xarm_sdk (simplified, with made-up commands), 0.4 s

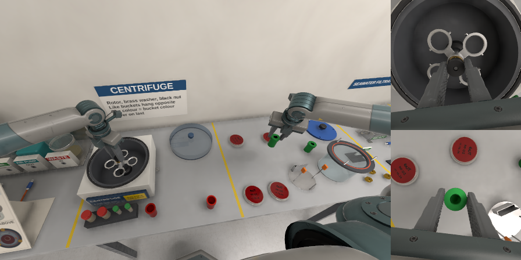R 490 -546 183, 27 -23 -94, -65 -76 0, 41. L 625 180 147, 0 0 -100, -65 -76 0, 31. Base. Head -18 46. Camera 133 -27 747, 66 -21 -72, -31 -95 0
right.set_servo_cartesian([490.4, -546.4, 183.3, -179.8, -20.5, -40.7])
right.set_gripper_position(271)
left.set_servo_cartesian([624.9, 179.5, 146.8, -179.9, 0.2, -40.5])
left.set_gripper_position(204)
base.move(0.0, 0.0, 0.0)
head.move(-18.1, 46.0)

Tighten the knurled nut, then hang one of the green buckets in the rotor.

right.set_servo_cartesian([489.9, -546.6, 183.7, -179.8, -20.5, -40.7])
right.set_gripper_position(205)
left.set_servo_cartesian([624.8, 179.0, 147.0, -180.4, 0.1, -41.3])
left.set_gripper_position(270)
base.move(0.1, -0.1, 0.0)
